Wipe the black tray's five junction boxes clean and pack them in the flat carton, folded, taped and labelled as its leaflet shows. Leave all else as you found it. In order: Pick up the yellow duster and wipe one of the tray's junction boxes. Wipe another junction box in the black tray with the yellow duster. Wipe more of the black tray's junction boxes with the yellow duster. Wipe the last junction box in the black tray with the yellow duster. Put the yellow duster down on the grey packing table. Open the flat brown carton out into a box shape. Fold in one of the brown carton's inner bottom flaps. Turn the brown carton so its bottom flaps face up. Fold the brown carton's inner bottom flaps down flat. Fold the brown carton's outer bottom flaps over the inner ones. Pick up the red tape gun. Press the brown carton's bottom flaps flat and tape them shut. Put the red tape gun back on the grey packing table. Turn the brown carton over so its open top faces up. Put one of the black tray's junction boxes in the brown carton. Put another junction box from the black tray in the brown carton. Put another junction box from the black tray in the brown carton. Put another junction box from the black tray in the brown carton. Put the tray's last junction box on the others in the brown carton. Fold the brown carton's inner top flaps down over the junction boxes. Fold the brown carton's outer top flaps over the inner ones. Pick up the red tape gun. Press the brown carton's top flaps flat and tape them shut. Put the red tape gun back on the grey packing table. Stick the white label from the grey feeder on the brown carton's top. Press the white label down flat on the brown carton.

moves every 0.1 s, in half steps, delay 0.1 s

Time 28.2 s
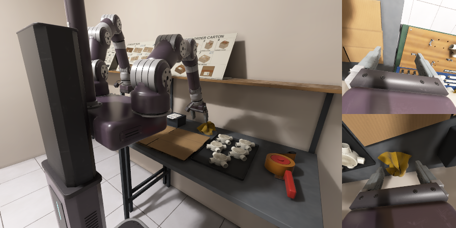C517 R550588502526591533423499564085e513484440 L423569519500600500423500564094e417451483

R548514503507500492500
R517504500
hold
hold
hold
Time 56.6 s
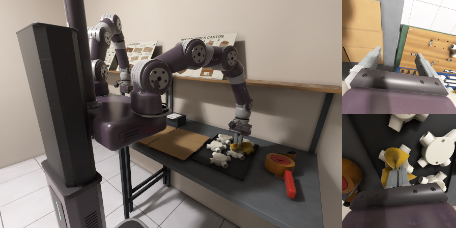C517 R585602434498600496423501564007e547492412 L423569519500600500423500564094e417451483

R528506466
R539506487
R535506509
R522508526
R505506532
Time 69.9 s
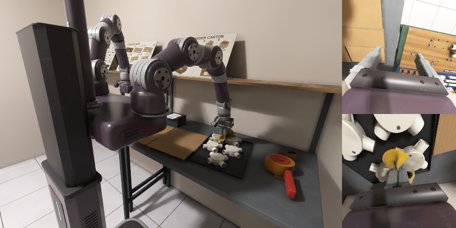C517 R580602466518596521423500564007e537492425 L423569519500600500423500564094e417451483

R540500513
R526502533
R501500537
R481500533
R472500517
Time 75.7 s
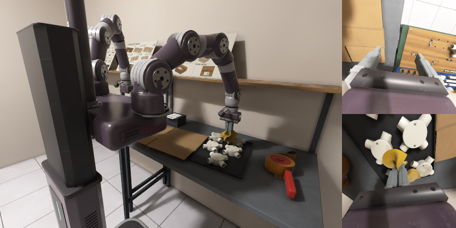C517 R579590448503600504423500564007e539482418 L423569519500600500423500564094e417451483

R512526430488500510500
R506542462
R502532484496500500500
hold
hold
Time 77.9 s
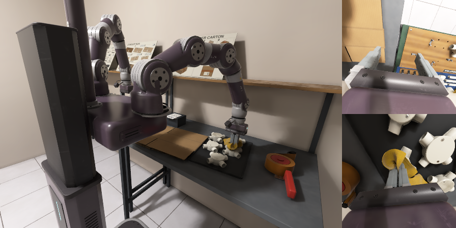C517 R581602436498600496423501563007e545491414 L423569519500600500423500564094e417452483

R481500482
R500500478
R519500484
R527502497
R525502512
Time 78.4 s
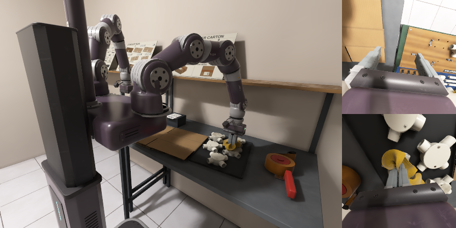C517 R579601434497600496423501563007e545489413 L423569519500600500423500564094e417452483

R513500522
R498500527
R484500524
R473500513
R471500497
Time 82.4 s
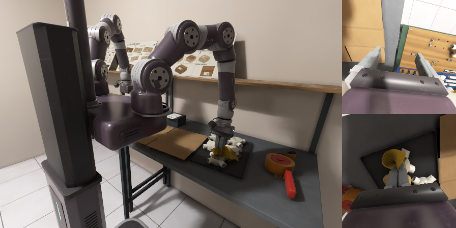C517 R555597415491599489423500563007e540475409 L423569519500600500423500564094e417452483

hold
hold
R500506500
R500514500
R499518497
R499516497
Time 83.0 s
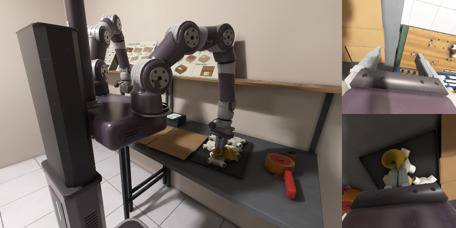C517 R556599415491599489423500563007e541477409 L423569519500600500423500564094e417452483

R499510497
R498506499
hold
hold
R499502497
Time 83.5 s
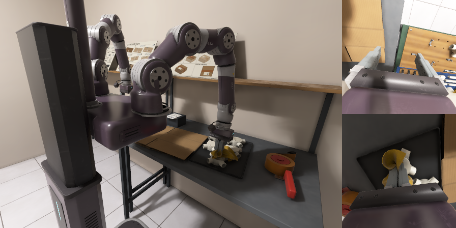C517 R556601416492599489423500563007e541479410 L423569519500600500423500564094e417452483

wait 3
R502500488
R506500483
R503500493
R498500506
R486500509
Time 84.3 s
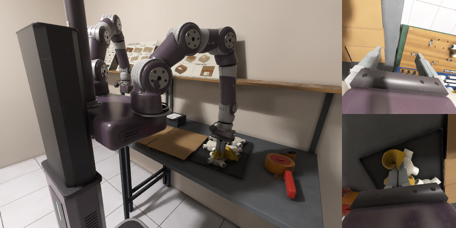C517 R557601414492599490423500563007e542479408 L423569519500600500423500564094e417452483

R474502505
R473500492
R477500481
R489500472
R503500471
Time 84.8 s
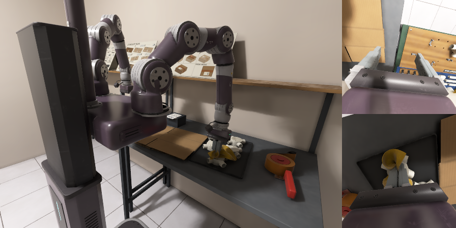C517 R552601414492599489423500563007e540478409 L423569519500600500423500564094e417452483

R515500478
R525500490
R526500506
R520500516
R506500524
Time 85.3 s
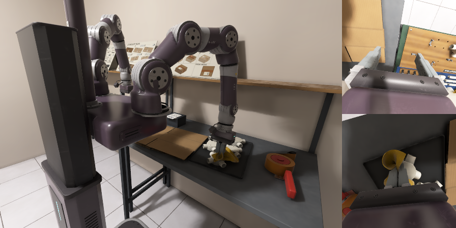C517 R556601410491599490423500563007e543478406 L423569519500600500423500564094e417452483

R494500526
R480500518
R474500507
R473500492
R479500481
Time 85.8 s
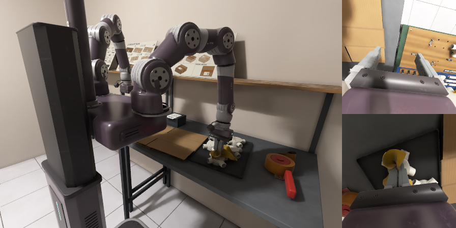C517 R554601415492599489423500563007e541479410 L423569519500600500423500564094e417452483

R491500473
R504500472
R515500478
R523500490
R526500504
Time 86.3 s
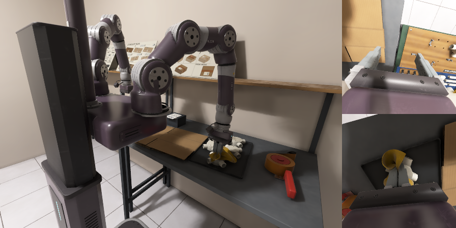C517 R553601410492599490423500563007e542478407 L423569519500600500423500564094e417452483

R521500517
R506500524
R496494526
R501460524501500498500
R517430528503500497500
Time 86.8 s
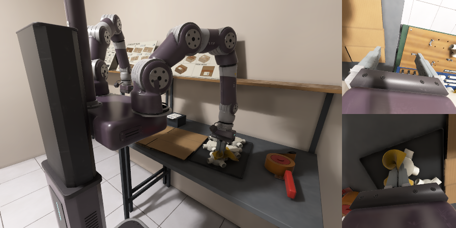C517 R557601414491599489423500563007e542479409 L423569519500600500423500564094e417452483

R540442547509500493500
R559472570514500491500
R571492583518500488500
R575498584518500488500
R573498584516500487500
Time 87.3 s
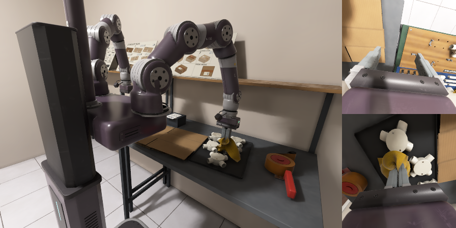C517 R568590429499600498423500563007e539474411 L423569519500600500423500564094e417452483

R571498583517500485500
R571498583518500486500
R573498584518500486500
R573500584518500486500
R570506580517500485500
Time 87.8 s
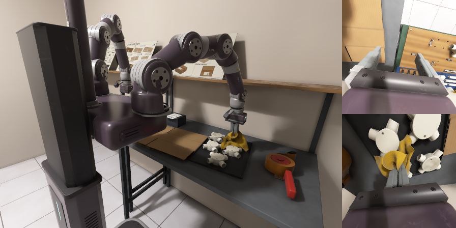C517 R588590452510599512423500563007e542484417 L423569519500600500423500564094e417452483

R551526558513500488500
R528542532509500493500
R513530511
R504510501
hold
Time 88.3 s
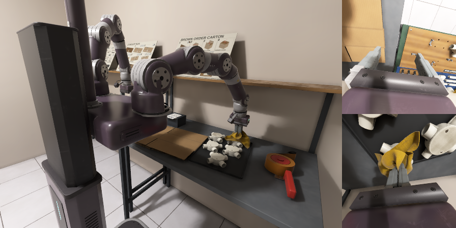C517 R599597466517596521423500563007e545499420 L423569519500600500423500564094e417452483

hold
hold
hold
hold
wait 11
R498504499
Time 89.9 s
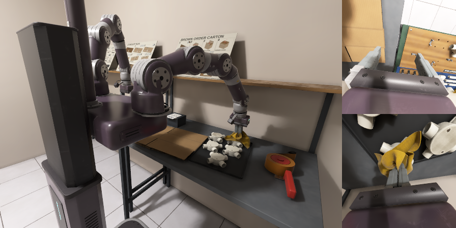C517 R599597466517596521423500563007e545499420 L423569519500600500423500564094e417452483

R498510499
R499514497
R499512497
R499510497
hold
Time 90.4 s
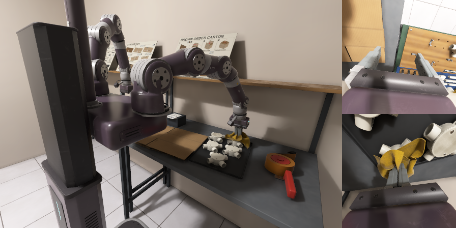C517 R599600465517596521423500563007e545502420 L423569519500600500423500564094e417452483

R499504497
hold
hold
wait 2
R499500487
R502500479
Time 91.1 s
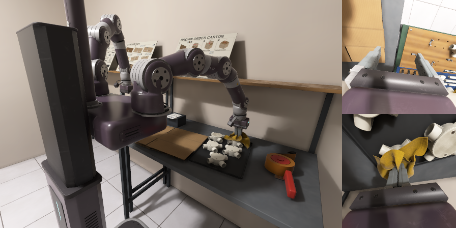C517 R599600466518596521423500563007e545502420 L423569519500600500423500564094e417452483

R511500487
R519500501
R517500517
R507500531
R487500534
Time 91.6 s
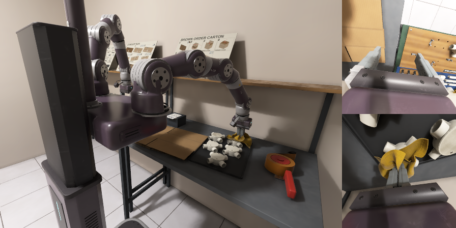C517 R602600465517596521423500563007e547505420 L423569519500600500423500564094e417452483

R469500525
R460498504
R460498482
R474498462
R494500455
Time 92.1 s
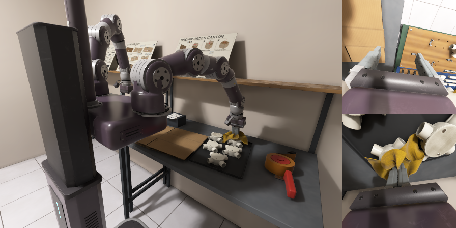C517 R596600469518596521423500563007e543501422 L423569519500600500423500564094e417452483

R518500460
R534500472
R543500495
R541500516
R524500533
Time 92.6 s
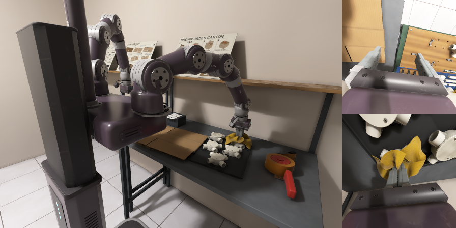C517 R600600461517596522423500563007e547501418 L423569519500600500423500564094e417452483

R505500543
R481498538
R464498527
R456498502
R458498482
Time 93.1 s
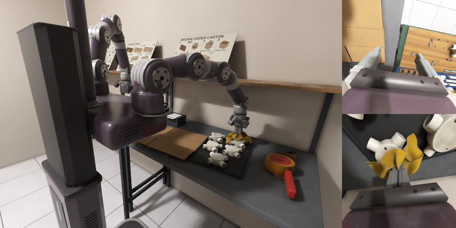C517 R600601470517596521423500563007e545506422 L423569519500600500423500564094e417452483

R474498462
R494498455
R518498460
R534500472
R543500495
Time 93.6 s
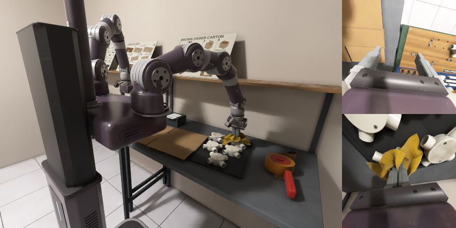C517 R596600462518596522423500563007e545498419 L423569519500600500423500564094e417452483

R541500516
R520500531
R498498538
R480498529
R468498516
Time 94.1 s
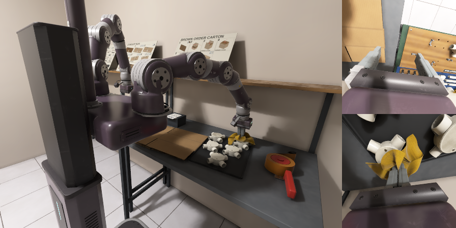C517 R603601467517596521423500563007e546507420 L423569519500600500423500564094e417452483

R469496497
R475496486
R486498486
hold
hold
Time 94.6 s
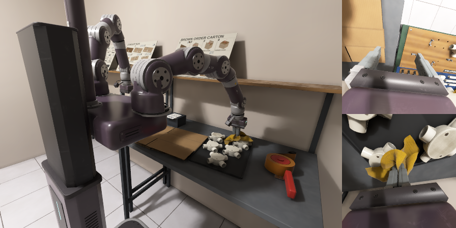C517 R597601467518596521423500563007e544501421 L423569519500600500423500564094e417452483

R498498499
R499496497
R505488493
R513480488
R527484474
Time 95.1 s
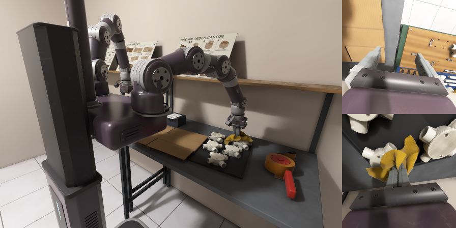C517 R597600466518596521423500563007e544501421 L423569519500600500423500564094e417452483

R540492462
R534504466
R521512480
R507514492
R501508496
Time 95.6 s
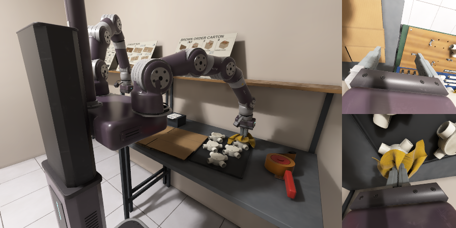C517 R605599460517596521423500563007e548503417 L423569519500600500423500564094e417452483

R499504497
hold
hold
hold
R493500491
R488500482
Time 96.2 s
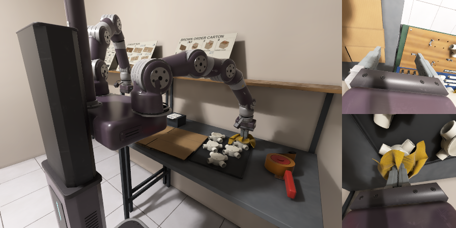C517 R605601459517596521423500563007e548504416 L423569519500600500423500564094e417452483

R501502475
R519502477
R530500499
R528500522
R512500537
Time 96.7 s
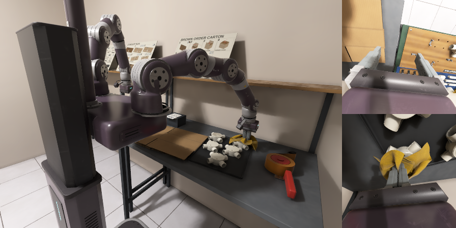C517 R608601456517596521423500563007e550505414 L423569519500600500423500564094e417452483

R489500541
R470498529
R459498512
R459498489
R467498470
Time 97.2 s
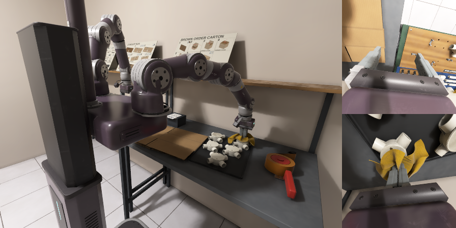C517 R605601464518596521423500563007e547507419 L423569519500600500423500564094e417452483

R486500458
R508500458
R527498468
R540498485
R539500509
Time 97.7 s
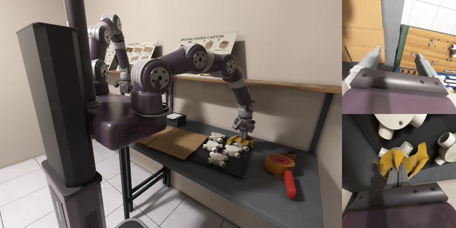C517 R604601455518596521423500563007e549501415 L423569519500600500423500564094e417452483

R530500527
R509498538
R491498539
R490498526
hold
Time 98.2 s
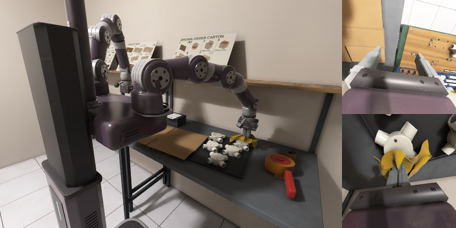C517 R609601462517596521423500563007e549511417 L423569519500600500423500564094e417452483

hold
hold
hold
hold
R496496499
hold
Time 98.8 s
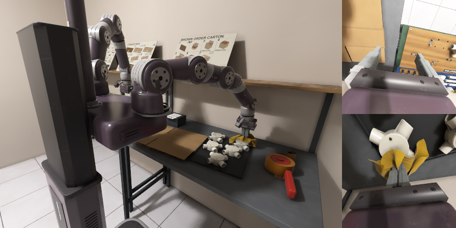C517 R609601463517596521423500563007e548511418 L423569519500600500423500564094e417452483

hold
hold
R475470510
R447444520
R421452532
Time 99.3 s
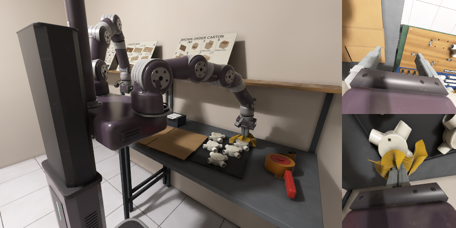C517 R607599464517596521423500563007e548507418 L423569519500600500423500564094e417452483

R403480540497500501500
R397496544
R399502545
R413514537499500504500
R434524528
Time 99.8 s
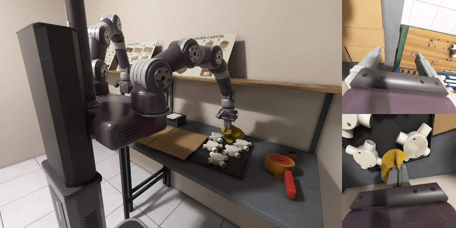C517 R583593475518596521423501564007e536491427 L423569519500600500423500564094e417452483

R463518514
R486506503
hold
hold
hold
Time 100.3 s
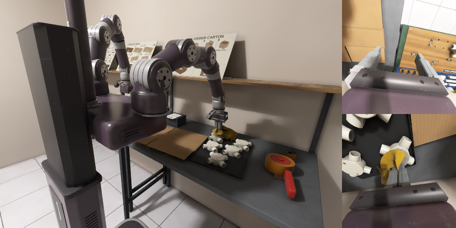C517 R574597479517597520423500564007e532492431 L423569519500600500423500564094e417452483

hold
hold
R499504497
R499512497
R499514497
R501512498
